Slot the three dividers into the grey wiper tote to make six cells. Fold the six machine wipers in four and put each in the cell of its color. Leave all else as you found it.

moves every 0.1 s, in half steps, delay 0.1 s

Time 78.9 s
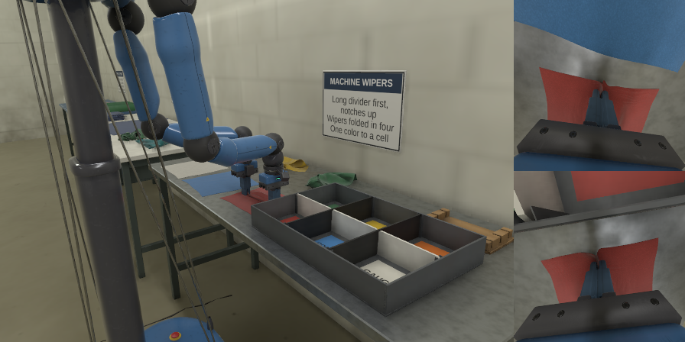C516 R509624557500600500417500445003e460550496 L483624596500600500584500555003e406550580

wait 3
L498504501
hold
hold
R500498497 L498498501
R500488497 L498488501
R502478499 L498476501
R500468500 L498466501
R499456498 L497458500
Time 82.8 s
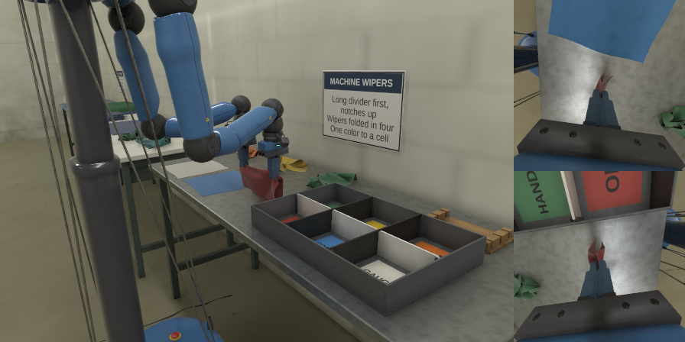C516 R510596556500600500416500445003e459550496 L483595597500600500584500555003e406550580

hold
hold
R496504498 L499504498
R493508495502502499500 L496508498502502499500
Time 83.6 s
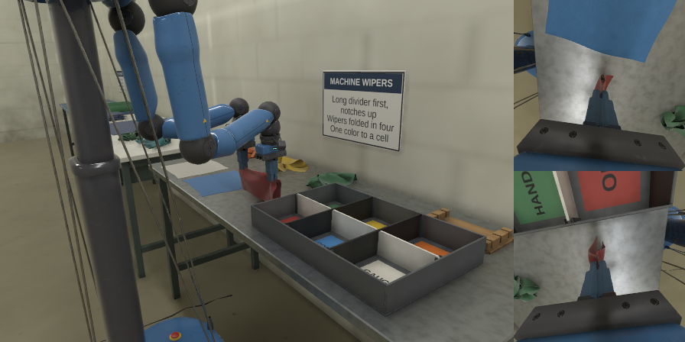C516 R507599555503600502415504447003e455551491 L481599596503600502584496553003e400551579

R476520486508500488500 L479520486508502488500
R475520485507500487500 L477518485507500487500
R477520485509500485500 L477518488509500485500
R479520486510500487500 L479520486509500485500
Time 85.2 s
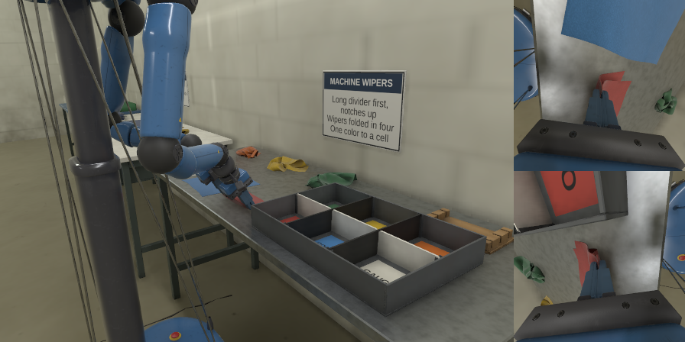C516 R488618543545585527428552455003e444544452 L463617584544585527573448545003e362544586

R489512493505500493500 L489512493505500493500
R493508495503500495500 L492508496503500495500
R496504498
L499500498
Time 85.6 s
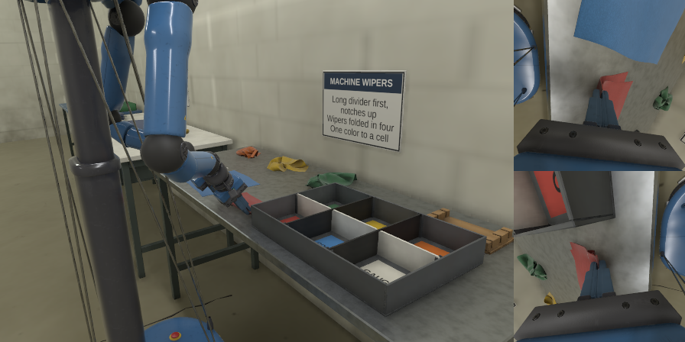C516 R486620542548582530430557457003e446543450 L461620583548582530570443543003e361544589

hold
hold
hold
R500498500500500500519 L500500500500500500519
hold
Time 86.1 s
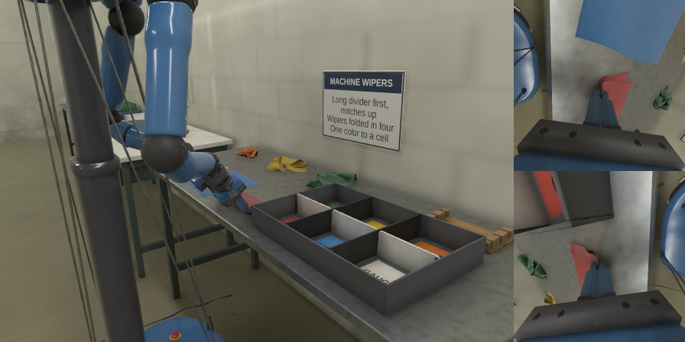C516 R486620542548582530430557457003e446543450 L460620583548582530570443543003e361544589

R500500500
hold
hold
hold
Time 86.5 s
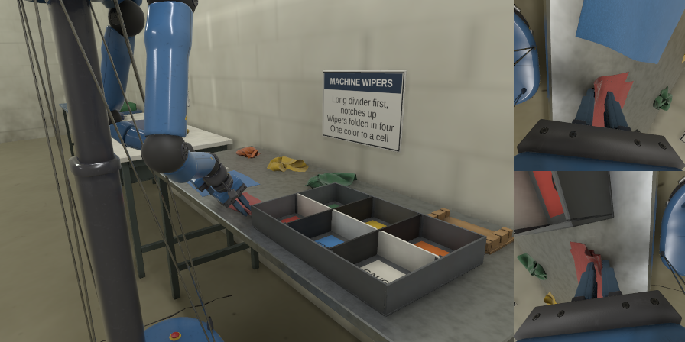C516 R486620542548582530430557457022e446543450 L460620583548582530570443543022e361544589

hold
hold
R497492497 L496492498
R492484493 L489482496
R484476490 L484474493
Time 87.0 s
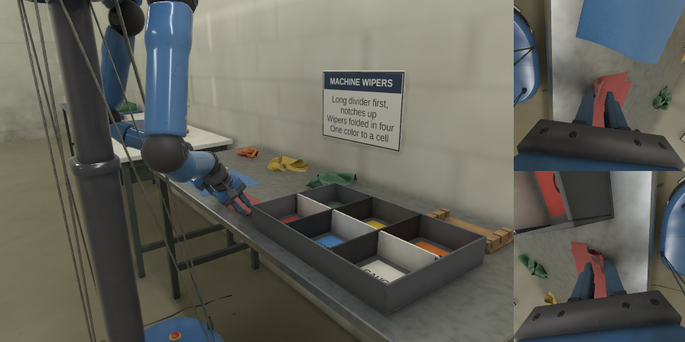C516 R485618541548582530430557457022e446542449 L459618583548582530570443543022e360543590

R480468488 L481468490
R481466490501506504500 L478466495498500501500
R484466490502514509500 L476466502497500505500
R485468491501520514500 L475468510495500509500
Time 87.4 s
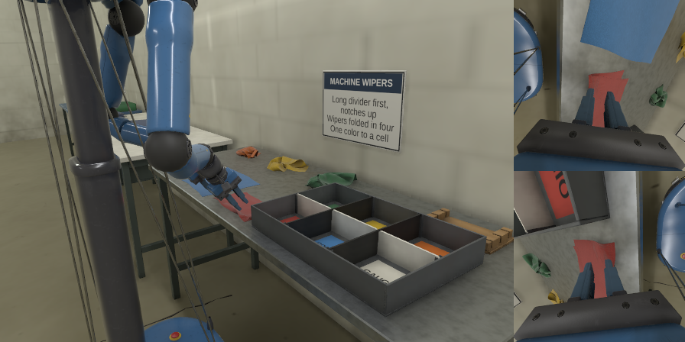C516 R481612539547583529428556459022e449541446 L455612581548583529571444544022e357541594

R488472494502526519500 L477472516492500512500
R492474496505526519500 L477476519492500512500
R493474498505526519500 L478476518492500512500
R492476496504526520500 L477476519493500513500
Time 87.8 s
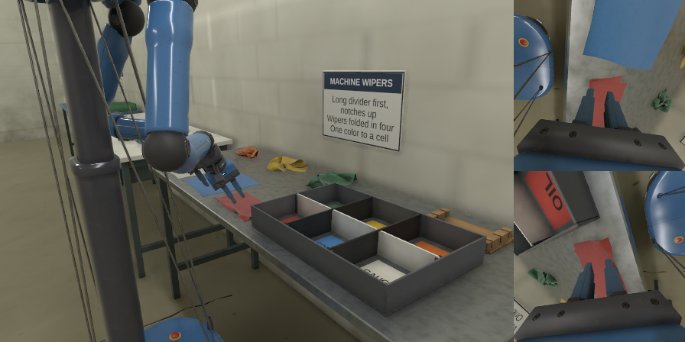C516 R479605538540589522413544478022e447541446 L449605585539589523576455547022e349538587

R492476496504526520500 L478476520494500512500
R493478498503522516500 L481478518495500509500
R494482499503518513500 L484482515495500509500
R496486498503514510500 L488486510496500508500
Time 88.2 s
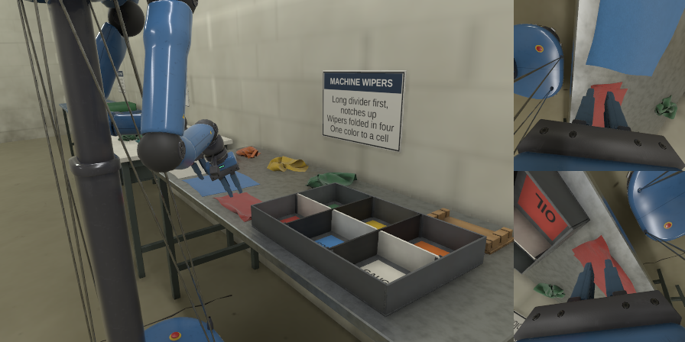C516 R477600537531593519406533495022e445542447 L445600589531593519579463549022e347537578

R497490500501510507500 L492490506
L495496504498500501500
hold
hold
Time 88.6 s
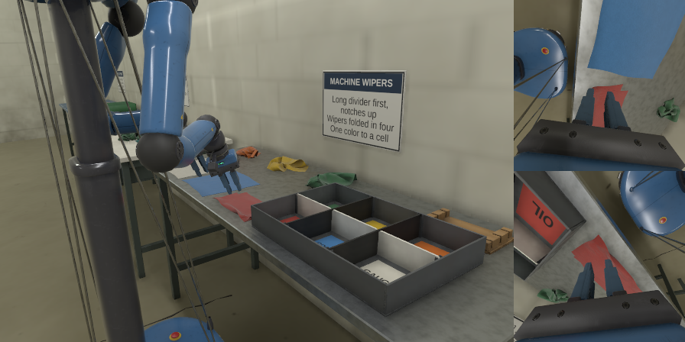C516 R477599537529594518405530499022e444542448 L444599590530594518580465549022e347537575

hold
R500502503501506502540
R501504507500510503540
R503506513499514506540
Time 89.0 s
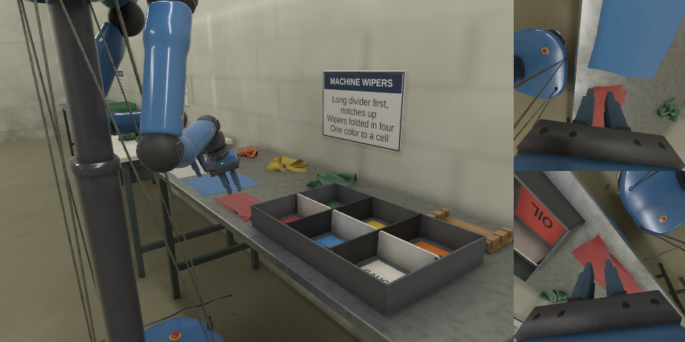C516 R477600538529594517404529503026e444543450 L444599590530594518580465549022e347537575

R504508517501520507540
R505512522500526510530
R505512525499530511500
R506512526499532511500
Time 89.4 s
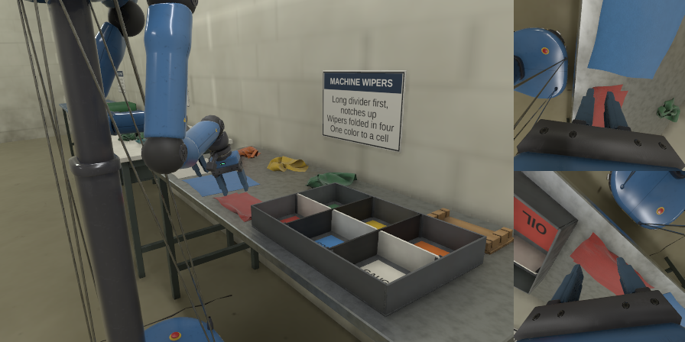C516 R478602542525596511405522521071e445546458 L444599590530594518580465549022e347537575

R504514527500532510500
R504514527500532510500
R505512525500530513500
R505512525500530513500
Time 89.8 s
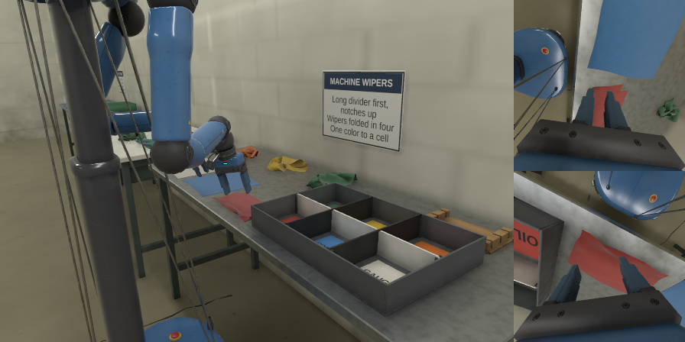C516 R479605548519598506411514544071e446549468 L444599590530594518580465549022e347537576

R504514527499532511500
R503514529499532511500
R504512527500532510500
R504512527500530510500
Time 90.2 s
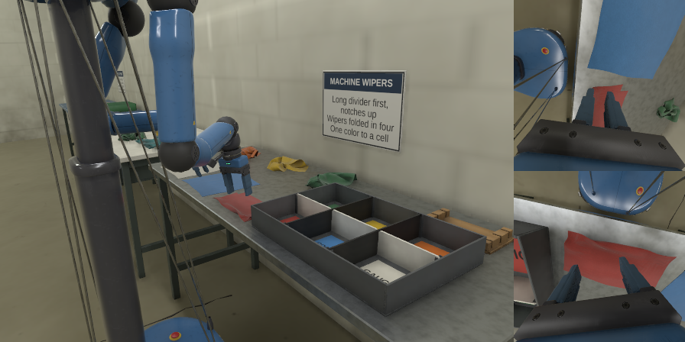C516 R480608554511599502424507564071e449550477 L444599590530594518580465549022e347537575

R504512527500530513500
R504514527500532513500
R503516526500530510500
R505524522501524507500
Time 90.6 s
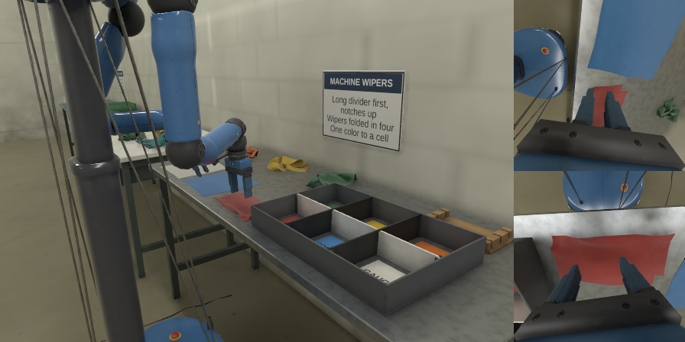C516 R481611560503600500441502581071e451551485 L444599590530594518580465549022e347537575

R507534518501516507500
R509538514501508504500
R509536508
R507528505
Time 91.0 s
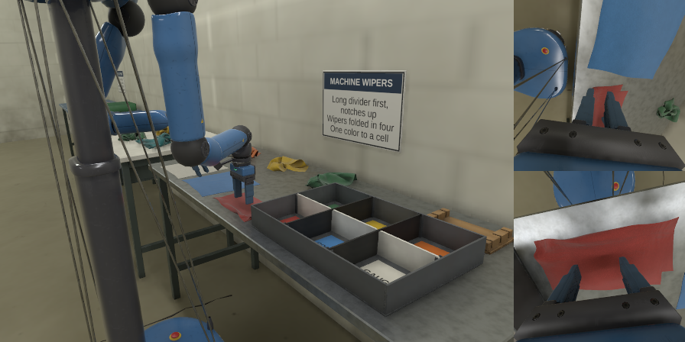C516 R482620564499600500447500585071e453551490 L444599590530594518580465549022e347537575

R504520502
R501510502
R500504500
hold
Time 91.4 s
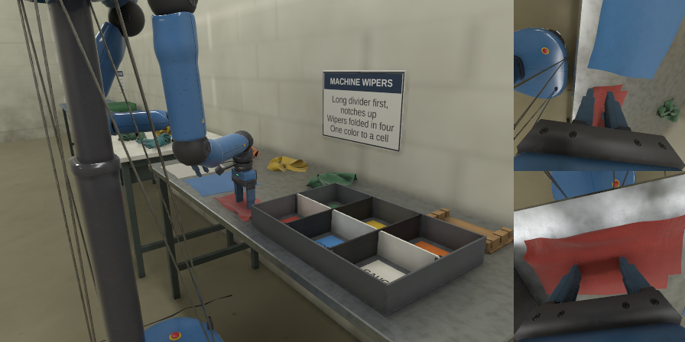C516 R483623564500600500447499585071e453551491 L444599590530594518580465549022e347537575

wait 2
R500502500
R500504500
R500506500
R500506500
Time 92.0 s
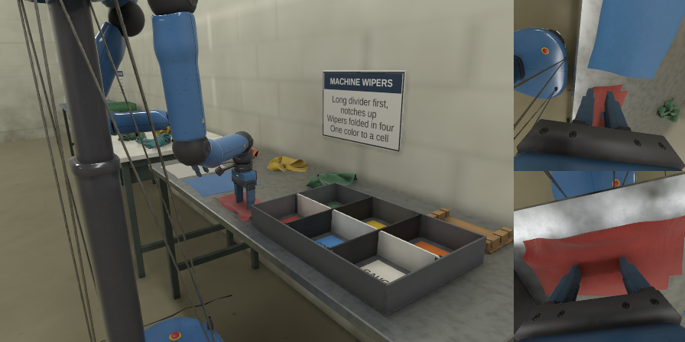C516 R483623564500600500447499585071e453551491 L444599590530594518580465549022e347537575

R500506500
R500506500
R500506500
hold
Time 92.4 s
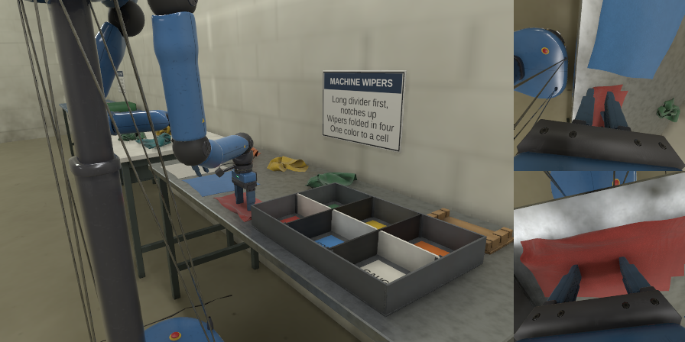C516 R483624564500600500447500585071e453551491 L444599590530594518580465549022e347537575

R500506500500500500500
hold
hold
R499506498500500500495
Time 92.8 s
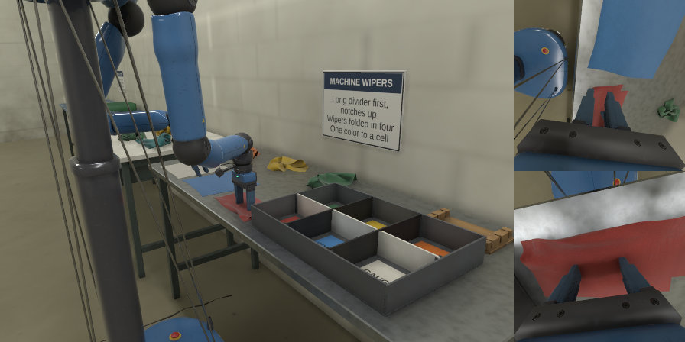C516 R483624564500600500447500585071e454551491 L444599590530594518580465549022e347537575

hold
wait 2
R500504500501500502495
hold
R499506498500500500495
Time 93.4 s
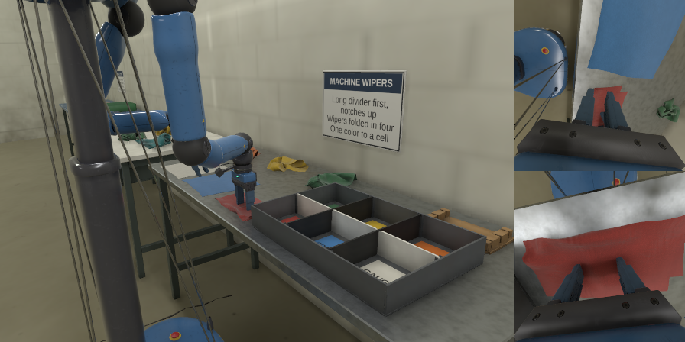C516 R483624564500600500447500585061e454551491 L444599590530594518580465549022e347537575

hold
R499506498500500500495
hold
R499506498500500500495
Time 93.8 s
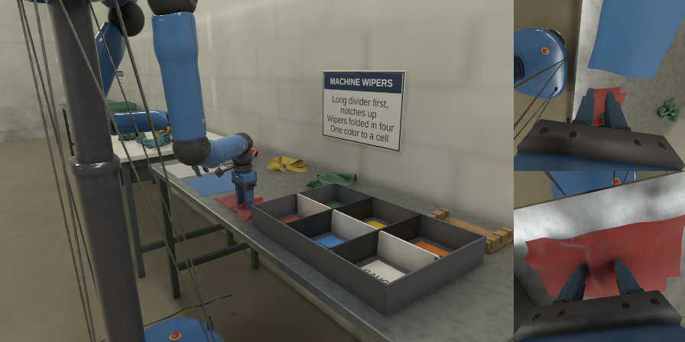C516 R483624564500600500447500585052e453551491 L444599590530594518580465549022e347537575

hold
R500506497501500502495
hold
R499506498498500501495
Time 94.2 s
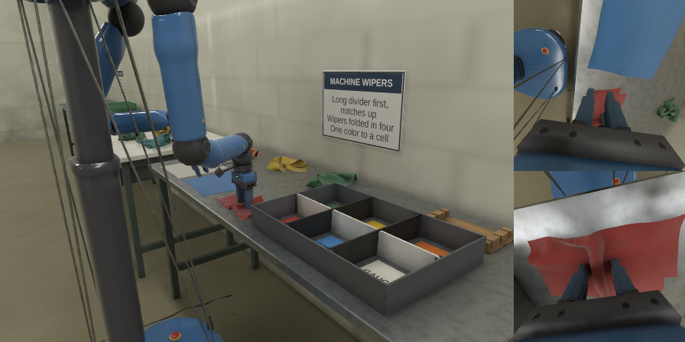C516 R483624564500600501447499585042e453551491 L444599590530594518580465549022e347537575

hold
R500506500500500500495
hold
R499506498500500500495
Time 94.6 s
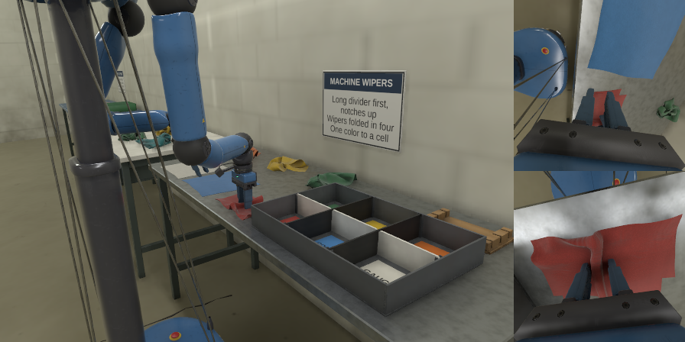C516 R483624564500600500448500585033e454551491 L444599590530594518580465549022e347537575

hold
R500506497500500500495
hold
R499506498500500500495
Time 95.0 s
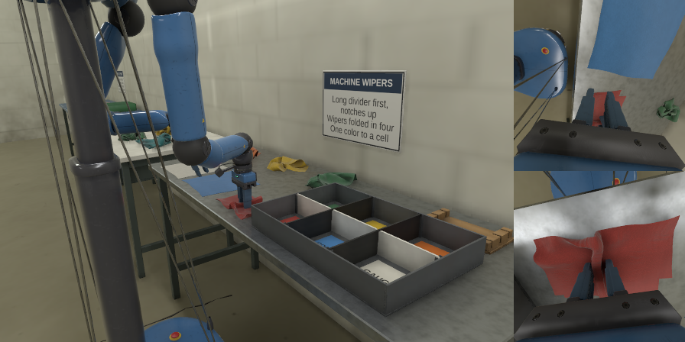C516 R483624564500600500448500585024e454551491 L444599590530594518580465549022e347537575

hold
R500506497500500500495
hold
R500508497498500501495
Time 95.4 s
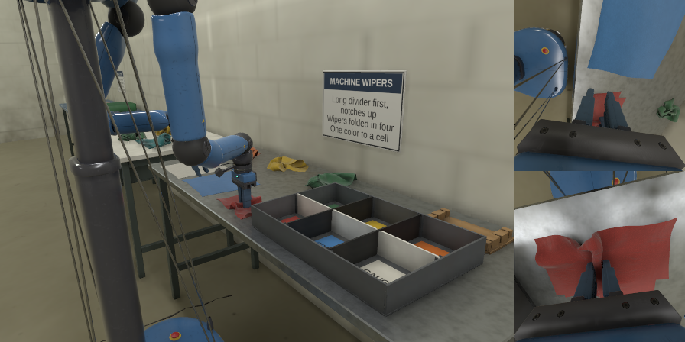C516 R483624564501600501448500585016e453551491 L444599590530594518580465549022e347537575

hold
R499506498
hold
R500506497500500500496
hold
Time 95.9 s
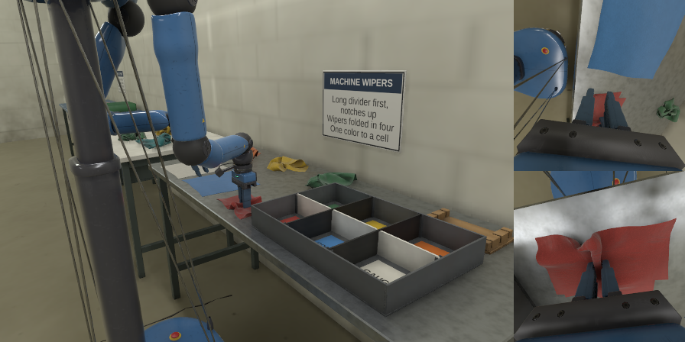C516 R483624564500600500448500585014e454551491 L444599590530594518580465549022e347537575

R499506498500500500505
hold
R500508497
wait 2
R500506497
hold
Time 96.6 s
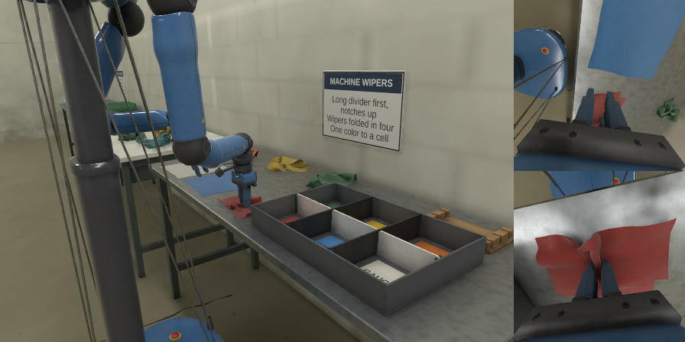C516 R483624564500600501448500585013e453551491 L443599590530594518580465549022e347537575

hold
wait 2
R500494500
R499486498
R499474498
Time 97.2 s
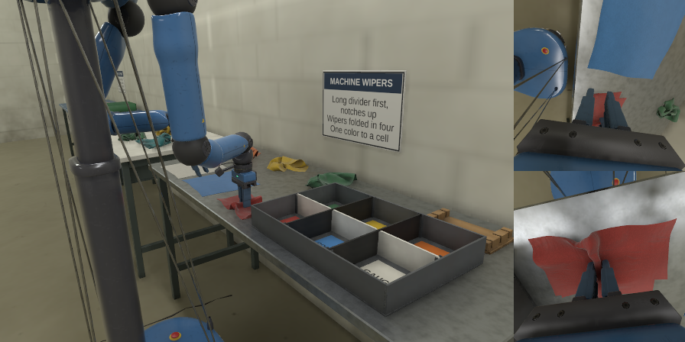C516 R483623564500600500448500585013e453551491 L444599590530594518580465549022e347537575

R500462500
R500450500
R499442498
R499438498
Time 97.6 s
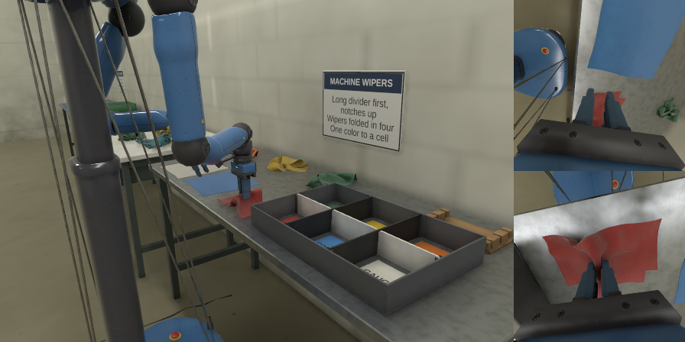C516 R483614564500600501448500585013e453551490 L444599590530594518580465549022e347537575

R500438500
R501438502
R501440502
R502444499500496500500
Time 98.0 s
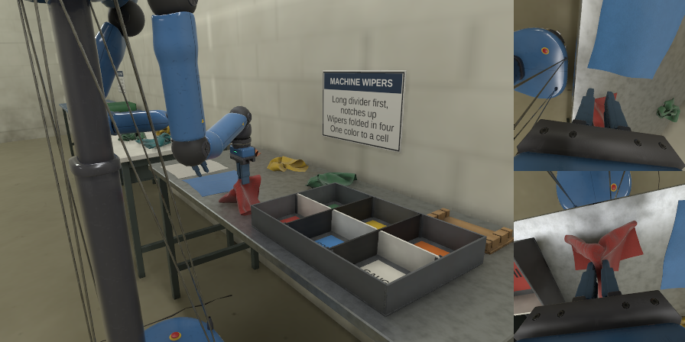C516 R483598564500600501448500585013e453551490 L444599590530594518580465549022e347537575

R503452497500492500500
R504464499500484497500
R508474501501474494500
R510482500501470494500
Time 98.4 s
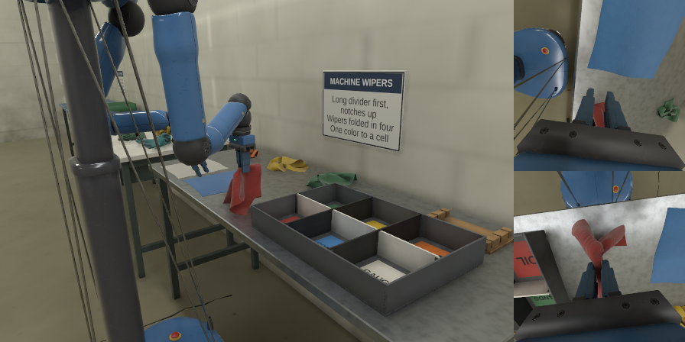C516 R484590564502600501437500578013e454551491 L444599590530594518580465549022e347537575

R510484500501468494500
R509484498502468493500
R509486498502470493500
R510486497501470494500
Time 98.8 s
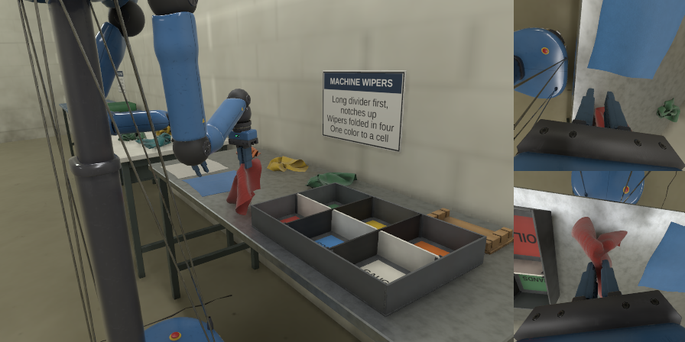C516 R486587564506600503422502563013e453551491 L444599590530594518580465549022e347537575

R512488496499470493500
R511488494498470491500
R509488492498470491500
R511490491498470491500
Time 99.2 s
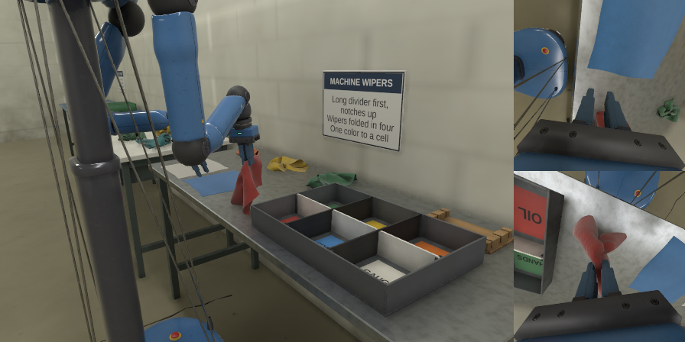C516 R489584562511599505409508540013e453551490 L444599590530594518580465549022e347537575

R511490491498470491500
R509490492498470491500
R509490492497470490500
R509488492497470490500
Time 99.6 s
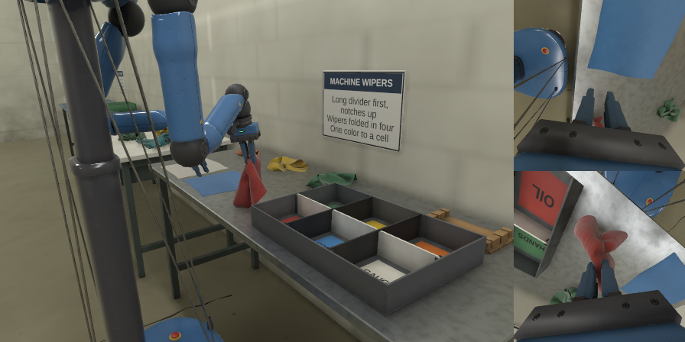C516 R491581561517598506403515518013e452551488 L444599590530594518580465549022e347537575

R509488492498472491500
R511490491498472491500
R511490491498470491500
R509488492498470491500
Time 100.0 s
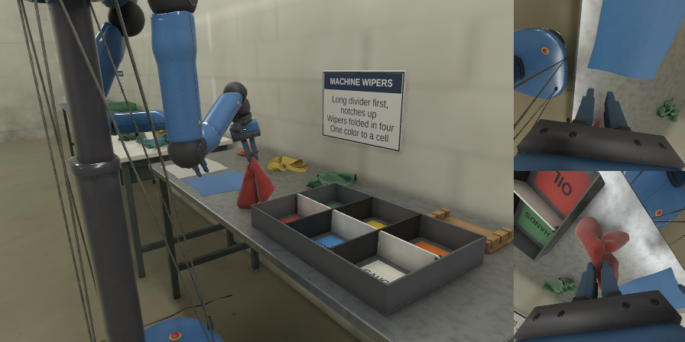C516 R493579559521597509403522495013e451551485 L444599590530594518580465549022e347537575

R509488492497470490500
R509490492497470490500
R509490492498470491500
R509488492498470491500
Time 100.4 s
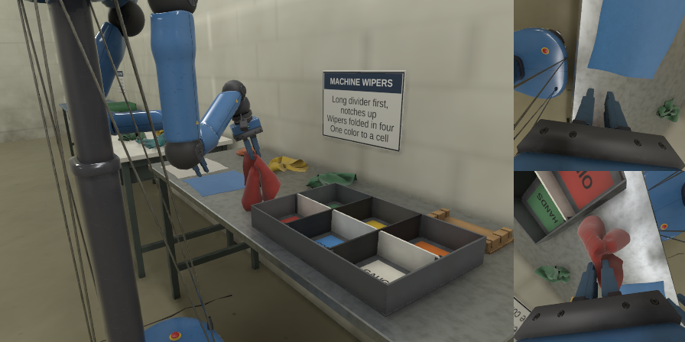C516 R495577557525596512407528475013e450551483 L444599590530594518580465549022e347537575

R508488494498472491500
R508490494497476493500
R507492497498480494500
R506494498499484496505
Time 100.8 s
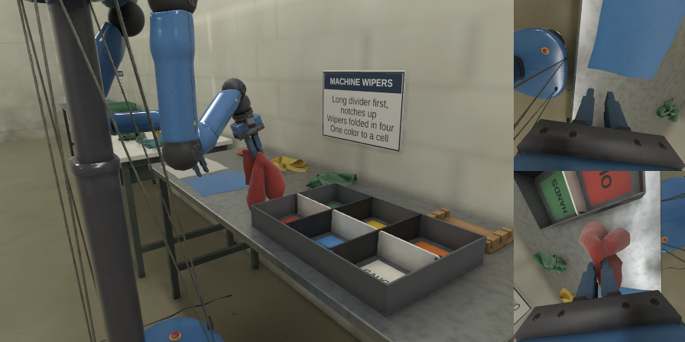C516 R497574556528595516417533455012e449550480 L444599590530594518580465549022e347537575

R503496497500488497500
hold
hold
hold
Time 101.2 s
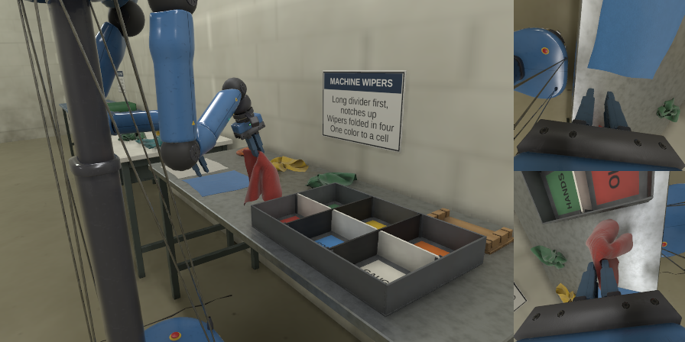C516 R497574556529594518420534450012e448550479 L444599590530594518580465549022e347537575

hold
hold
hold
hold
